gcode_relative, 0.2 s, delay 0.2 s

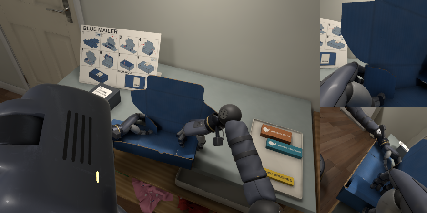R 531 -81 860, 0 2 -100, -9 100 2, 46, tips 16 15 125, 22 74 125, 4 78 125, -13 71 122, -28 73 109. L 588 116 816, 40 -74 -53, -87 -12 -48, 32, tips 24 -28 123, 20 -77 125, 4 -72 126, -12 -71 122, -27 -73 109. Base. Camera -27 -184 1601, 67 28 -69, 40 -92 1

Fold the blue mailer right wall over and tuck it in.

T1 G91 G1 X1.5 Y0.4 Z-2.9 A-0.6 B-0.3 C0.4 S30.2
T1 M100 (thumb) 0.4 5.0 -0.7
T1 M100 (index) -0.8 -3.0 0.2
T1 M100 (ring) 0.0 -1.4 0.1
T2 G91 G1 X0.0 Y0.0 Z0.0 A0.0 B0.0 C0.0 S40.7
